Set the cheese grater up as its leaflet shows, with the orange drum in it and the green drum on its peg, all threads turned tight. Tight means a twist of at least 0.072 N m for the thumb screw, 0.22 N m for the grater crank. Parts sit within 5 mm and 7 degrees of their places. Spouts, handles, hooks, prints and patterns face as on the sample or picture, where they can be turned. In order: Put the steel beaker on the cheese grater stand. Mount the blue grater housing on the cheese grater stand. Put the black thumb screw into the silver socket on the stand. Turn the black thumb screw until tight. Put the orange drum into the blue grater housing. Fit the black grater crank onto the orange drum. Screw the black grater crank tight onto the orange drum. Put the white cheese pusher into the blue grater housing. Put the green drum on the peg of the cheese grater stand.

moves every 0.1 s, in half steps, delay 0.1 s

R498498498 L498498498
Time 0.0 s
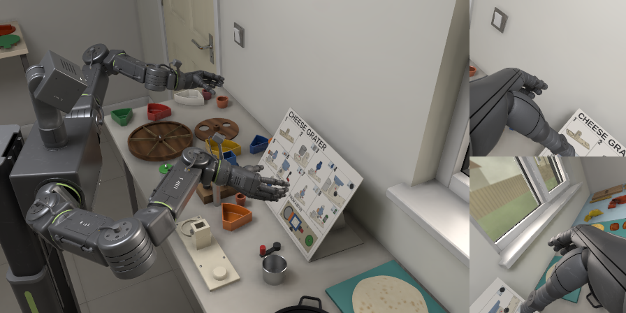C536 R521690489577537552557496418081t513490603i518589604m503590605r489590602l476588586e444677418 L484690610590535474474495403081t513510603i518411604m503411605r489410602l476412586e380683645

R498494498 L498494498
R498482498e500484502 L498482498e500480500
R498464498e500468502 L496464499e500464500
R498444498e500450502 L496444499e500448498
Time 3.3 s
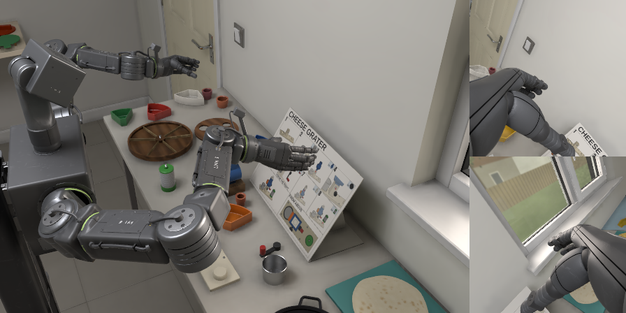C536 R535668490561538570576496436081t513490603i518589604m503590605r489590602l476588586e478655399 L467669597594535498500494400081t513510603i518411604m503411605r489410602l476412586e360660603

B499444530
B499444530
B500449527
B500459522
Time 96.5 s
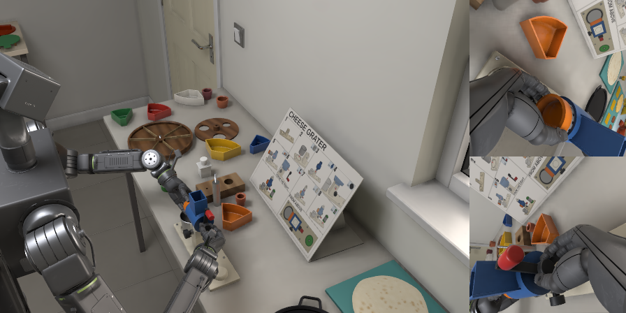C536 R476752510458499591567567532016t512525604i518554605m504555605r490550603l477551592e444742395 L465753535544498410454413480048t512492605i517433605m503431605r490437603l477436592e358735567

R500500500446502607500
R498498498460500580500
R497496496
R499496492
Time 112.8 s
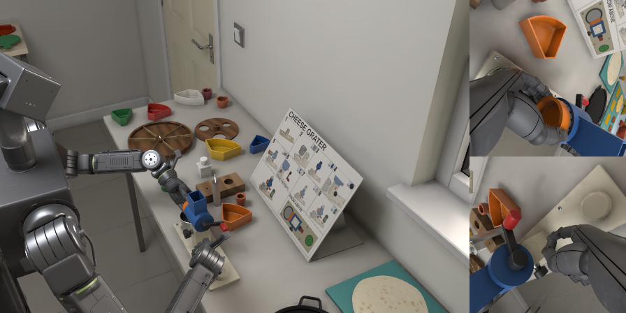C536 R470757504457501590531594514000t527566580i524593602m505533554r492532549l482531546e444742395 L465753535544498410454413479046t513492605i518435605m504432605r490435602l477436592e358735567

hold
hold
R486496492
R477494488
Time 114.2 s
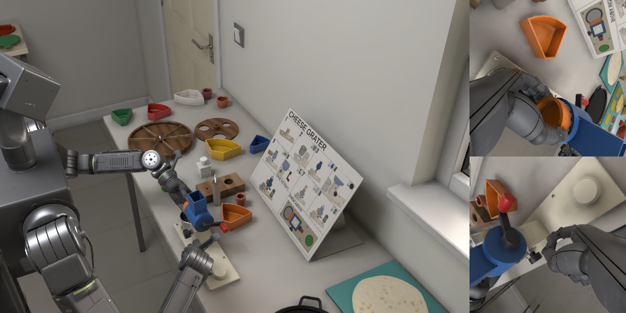C536 R464755501456501590531594514000t527566580i524593602m505533554r492532549l482531546e441741391 L465753535544498410454413479046t513492605i518435605m504432605r490435602l477436592e359735567

R473474487
R473470487
R480476491
hold
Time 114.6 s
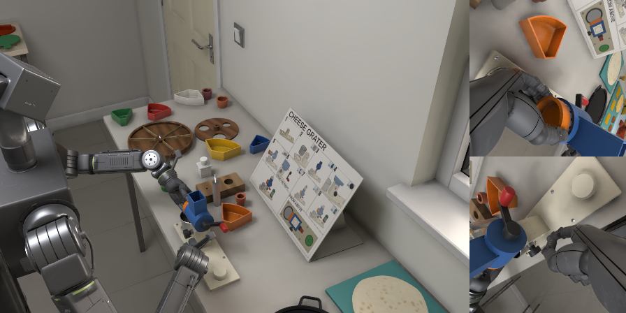C536 R461752500457501590531594514000t527566580i524593602m505533554r492532549l482531546e440741389 L465753535544498410454413479046t513492605i518435605m504432605r490435602l477436592e358735567

hold
hold
hold
R484462493 Lt501469493i498513498m499512497
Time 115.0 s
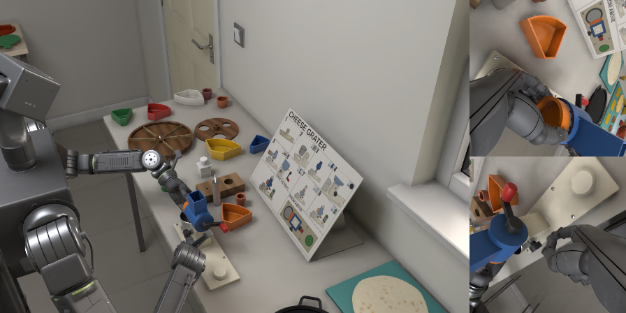C536 R459750499457501590531594514000t527566580i524593602m505533554r492532549l482532546e440740388 L465753535544498410454413479046t513492605i518435605m504432605r490435602l477436592e359735567

R478424490
R491392496
R516382507
R547394526
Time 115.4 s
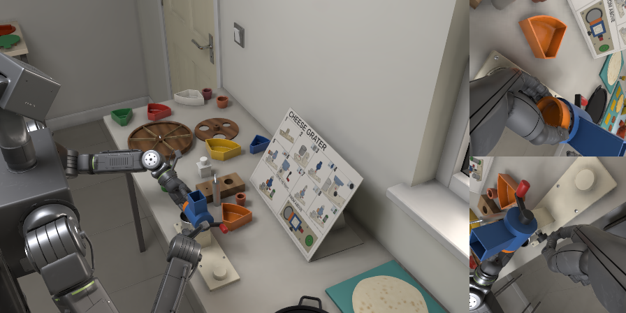C536 R458739498457501590531594514000t527566580i524593602m505533554r492532549l482532546e442739387 L465753535544498410454413479046t514492605i517435605m503432605r490435602l477436592e359735567

R575416543e586466562
R595450554e585462564
R604486558e571468564 Lt498470493
R597530556
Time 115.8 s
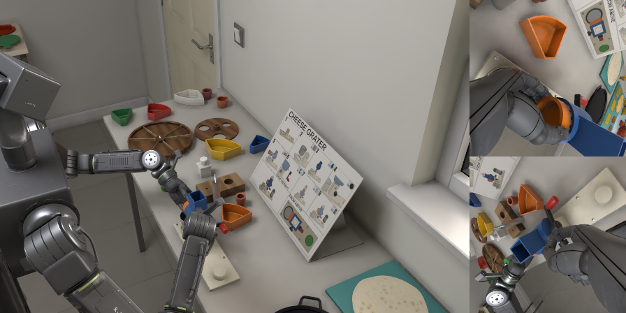C536 R469727505456501590531594514000t527566580i524593602m505533554r492532549l482532546e454735396 L465753535544498410454413479046t515492605i517435605m503432605r490435602l477436592e359735567

R584562548
R559578534
R534578518
R516568507
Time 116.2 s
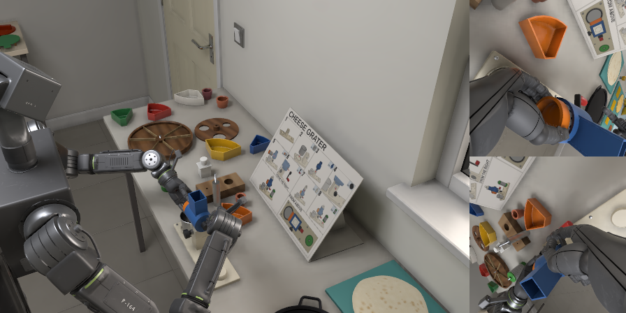C536 R482735513456500590531594515000t527566580i524593602m505533554r492532549l482531546e459734405 L465753535544498410454413479046t515492605i517435605m503432605r490435602l477436592e358735567

R502558500 Lt497470493
R495546497
R493538495
R493526495
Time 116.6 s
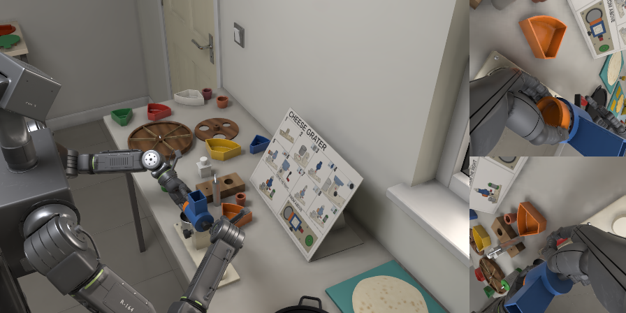C536 R483744513456501590531594515000t527566580i524592602m505533554r492532549l482532546e457736406 L465753535544498410454413479046t514492605i517435605m503432605r490435602l477436592e358735567

Lt496470493m501512497
hold
Lt492470493i501514497
hold
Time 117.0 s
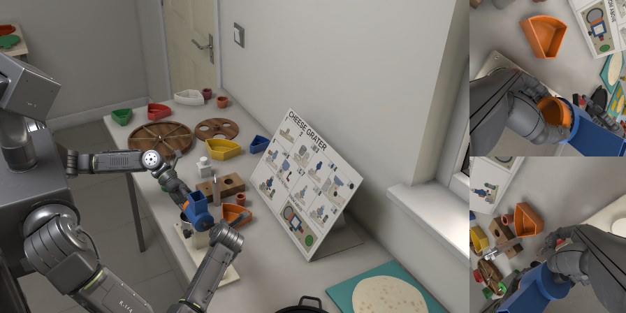C536 R483746513456501590532594515000t527566580i526589603m505533554r492532549l482531546e456737405 L465753535544498410455413479046t516491605i517435605m503432605r490436602l477436592e359735567

Ri497504498
R498496498
R503474493i497505498 Lt491470493m502511497
R508450488i497506498
R506440487i497505498
R500442490i499503499 Lt495477496i499509499m500509498r500504500
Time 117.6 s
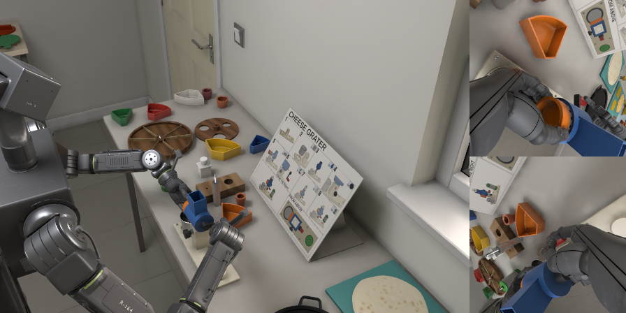C536 R483744512456501590532594514000t527566580i523592602m505533554r492532549l482531546e457736405 L465753535544498410455413480046t513492605i518436605m504432605r490435602l477436592e359735567

R497460492i501499500 Lt499492500i499503500m500503500r500502500
Ri502498501 Lt502500500i500499500m499500500r500501500l500499500
Lt502501500i500498500m500499500r500499500l500498500
R498500498 Lt501501500i500498500m500498500r500498500l500497500
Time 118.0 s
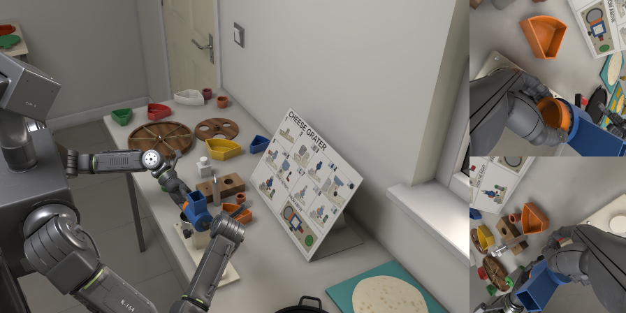C536 R484737511456501590531594514000t527566580i523593601m505533554r492532549l482532546e459734404 L465753535544498410455413479048t513494605i518435605m504432605r490435602l477436592e358735567

R502528500 Lt500501500i500497500m500497500r500497500l500497500
R504558501 Lt499504500i500493500m500494500r500493500l500493500
R493580497 Lt499506500i500488500m500491500r500489500l500487498
R480586489 Lt499505500i499491500m500494500
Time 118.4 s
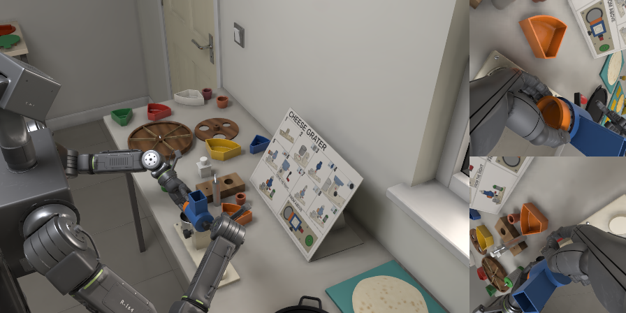C536 R484740511456501590531594514000t527566580i524592602m505533554r492532549l482532546e458735405 L465753535544498410454413479054t514496605i518431605m503428605r490431602l477432592e358735567

R466576482 Lt499502500
R458560479
R453544476
R453532476 Lt500499500
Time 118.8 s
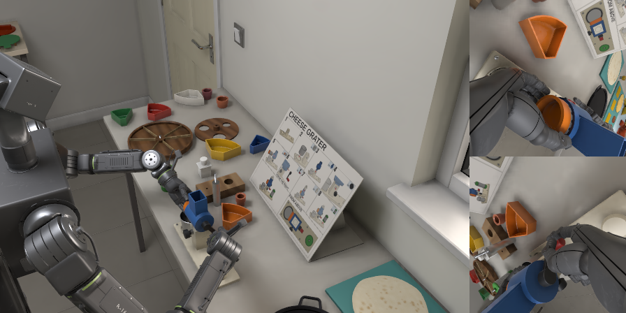C536 R481752510456501590531594514000t527566580i524592602m505533554r492532549l482531546e452739402 L465753535544498410454413479066t513500605i517422605m503422605r490422602l477421590e358735567

R464518482
hold
R491502496
hold
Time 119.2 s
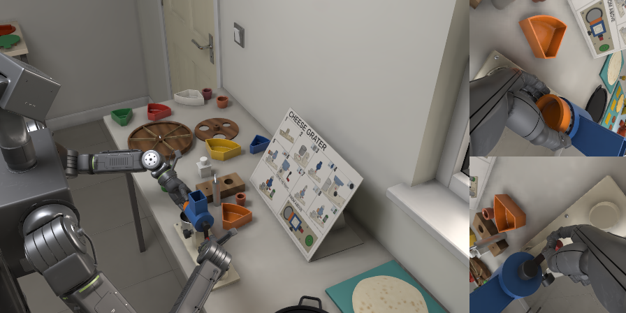C536 R475756507457501590531594514000t527566580i524592602m505533554r492532549l482532546e448740398 L465753535544498410454413479065t513499605i517422605m503422605r490422602l477421590e358735567

hold
hold
R513496483 L489498518
R526494467 L480498538502500500500
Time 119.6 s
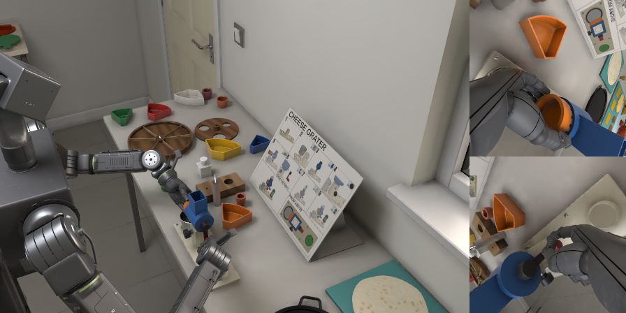C536 R475756507456501590531594514000t527566580i524592602m505533554r492532549l482532546e448740398 L465753535544498410454413479065t513499605i517422605m503422605r490422602l477421590e358735567

R541494446 L480498557513502502500
R548494430 L485498564523504504500t500498500i500503500m500503500r500502500l500508502
R553496409 L496498568535508504500t500492500i500505500m500508500r500508500l500509502
R556496392 L502498569541510505500t500490500i500505500m500505500r500510500
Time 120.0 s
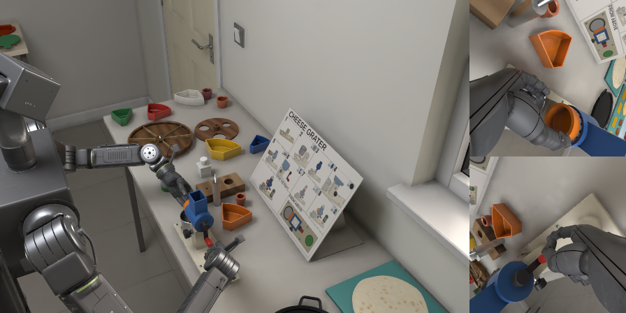C536 R481756498456501590531594514000t527566580i524592602m505533554r492532549l482532546e449738394 L462753543543505410455415474063t513498605i517424605m503423605r490423602l477425591e357732570

R559498378 L507498570548510506500t499496500i500505500m500505500r499504500
R558498374 L507496570550510505500t499496500i500505500m500505500r499503500l500501500
R555498376 L507496570550508507500t499500500i500501500m500501500
R551498387 L507496570550508507500t500492499i500504500m500502500r500502500
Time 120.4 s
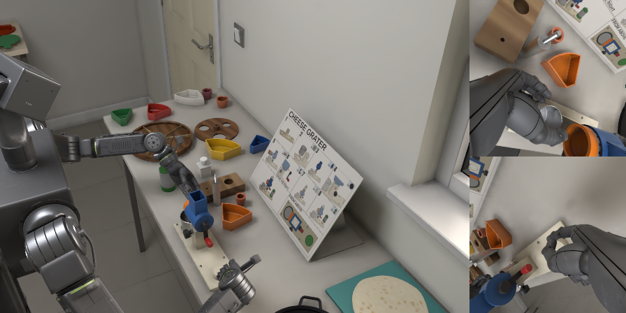C536 R490756480457501590531594514000t527566580i524592602m505533554r492532549l482532546e449733383 L463754554537528412455422456049t512491605i517430605m504431605r489430602l477430592e360727575

R542498407 L507496570550508507500t500499500i500502500m500501500
R532498429 L507496570550510505500t501494500i500504500m500503500
R518498456 L506496568550510505500t500502500i500501500m500501500
L506498568550510507500
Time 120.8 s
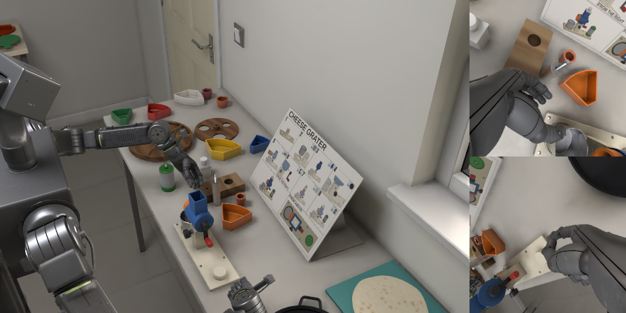C536 R497755466457501590531594514000t527566580i524592602m505533554r492532549l482532546e448728377 L464754566532552421455435439042t513487605i517433605m504432605r489432602l477430592e363722579

L506498568550510507500
R499498496 L506498568550510507500
L506500566550510505500
L506500566550510505500
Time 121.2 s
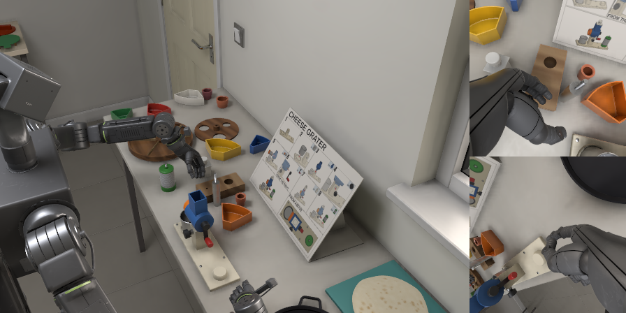C536 R498755464456501590531594514000t527566580i524592602m505533554r492532549l482532546e448727376 L465755577525573436454451426044t512489604i517433605m504432605r489432602l477430592e367718581

L505502564550510505500
L506502566550510505500
L506504566550508507500
L507504564552508507500
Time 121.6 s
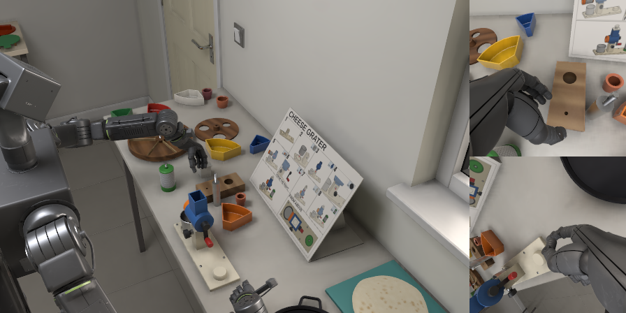C536 R498755464456501590531594514000t527566580i524592602m505533554r492532549l482531546e448727376 L466756588520588456450471418044t512489604i517433605m504432605r489432602l477430592e369716582

L507504564552510507500
L505506564550510505500
L505506564550510505500
L505508562550510505500
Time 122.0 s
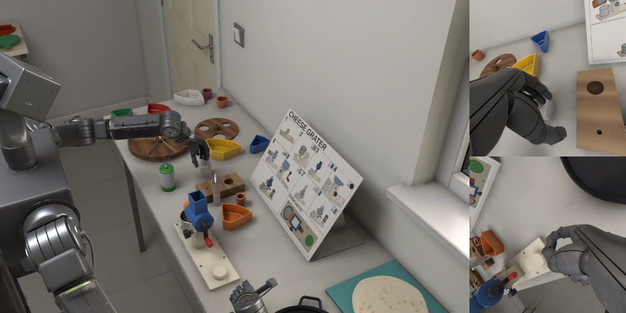C536 R498755464456501590531594514000t527566580i524592602m505533554r492532549l482532546e448727376 L467757599515597481447491416044t512489604i517433605m504432605r489432602l477430592e372715583

L504508558548510506500
L505508552543508504500
L504506542535506504500
L502504532527504503500
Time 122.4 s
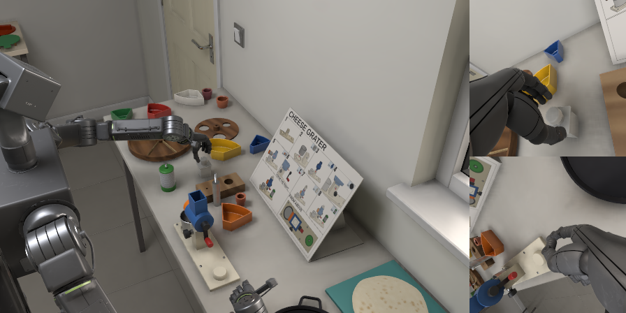C536 R498755464456501590531594514000t527566580i524592602m505533554r492532549l482532546e448727376 L468759609511599505443510419044t512489604i517433605m504432605r489432602l477430592e373715582

L500502520e506496501
L498500511508502501500
hold
L498500500
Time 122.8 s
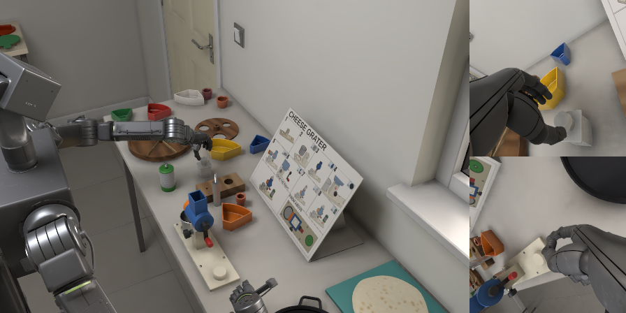C536 R498755464456501590531594514000t527566580i524592602m505533554r492532549l482531546e448727376 L469759613510599514441517421044t512489604i517433605m504432605r489432602l477430592e374715582

hold
hold
L498514498
L498526498
L498538498
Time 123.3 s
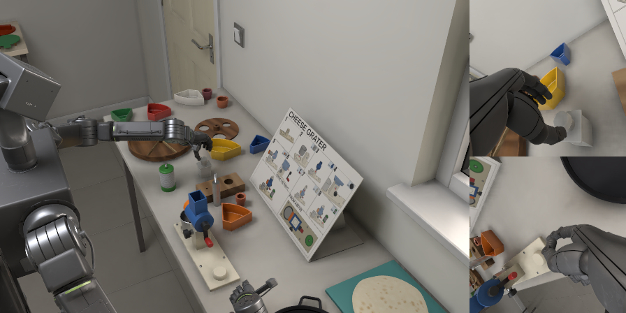C536 R498755464456501590531594514000t527566580i524592602m505533554r492532549l482531546e448727376 L469760613510598514441517421044t512489604i517433605m504432605r489432602l477430592e374715582

L498538498t500497500i500503500m500503500r500503500l500502500
L498528500t500495500i500505500m500505500r500505500l500505500
Lm500505500r500505500
L498506498t500495500i500505500m500505500r500505500l500504500
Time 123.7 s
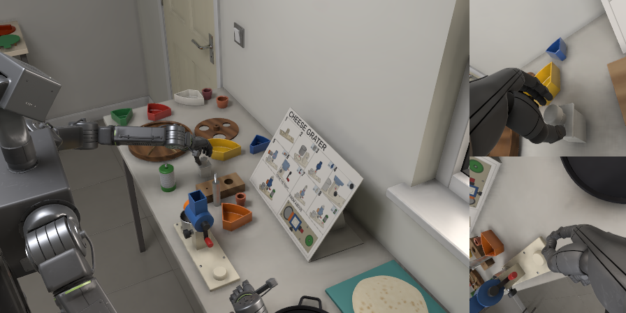C536 R498755464456501590531594514000t527566580i524592602m505533554r492532549l482532546e448727376 L469766613510599514441517421038t512486604i517436605m504435605r489435602l477433592e375717581

L498502498t500496500i500505500m500505500r500506500l500504500
Lt500496500i500505500m500505500r500506500l500505500
Lt500496500i500505500m500505500r500506500l500505500
Lt500496500i500505500m500505500r500506500l500505500
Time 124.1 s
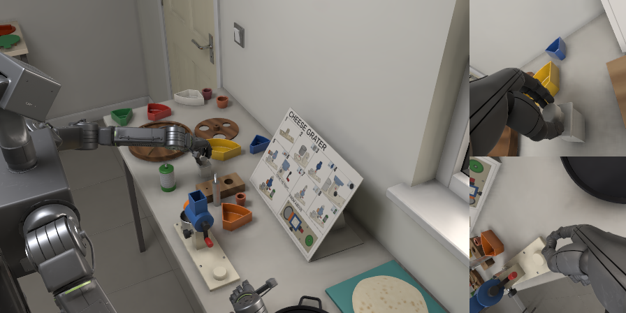C536 R498755464456501590531594514000t527566580i524592602m505533554r492532549l482532546e448727376 L469766613510598514441517421028t513482604i517442605m504441605r489442602l477439592e375717581

Lt500496500i500505500m500505500r500506500l500505500
Lt500501500i500505500m500501500r500506500l500505500
Lt501493498i500503499m500502499r500503500l500506500
Lt501484496i500506498m500503498l500504500
